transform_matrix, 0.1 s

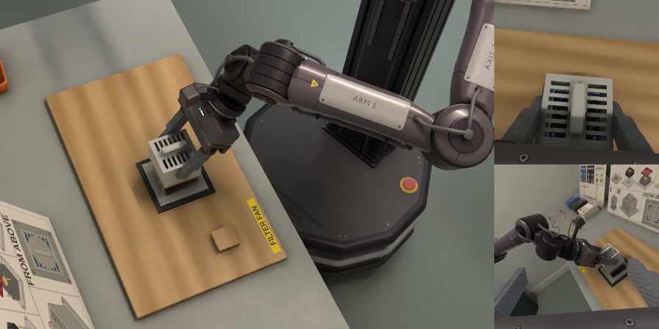R 383 -221 342, 53 79 -31, 67 -62 -41, 110. L 564 -13 92, 58 -22 -79, -36 -93 -1, 67. Base. Camera 1061 514 1276, -41 -31 -86, -69 72 7
right matrix: 0.514 0.672 0.534 0.383 -0.013 -0.616 0.788 -0.221 0.858 -0.412 -0.307 0.342; gripper: 0.110
left matrix: 0.730 -0.365 0.578 0.564 -0.291 -0.931 -0.220 -0.013 0.618 -0.007 -0.786 0.092; gripper: 0.067
base: 0.000 0.000 0.000

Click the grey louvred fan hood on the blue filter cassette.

right matrix: 0.514 0.672 0.534 0.383 -0.014 -0.615 0.788 -0.221 0.858 -0.412 -0.307 0.342
left matrix: 0.730 -0.364 0.578 0.564 -0.290 -0.931 -0.220 -0.014 0.619 -0.007 -0.786 0.082; gripper: 0.057
